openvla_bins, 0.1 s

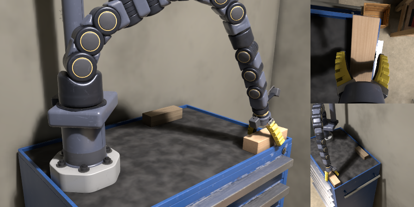R 327 99 942, 31 80 51, 64 22 -74, 65. Camera 1357, 0 -96 -29

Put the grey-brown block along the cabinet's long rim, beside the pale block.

128 128 128 128 128 128 185
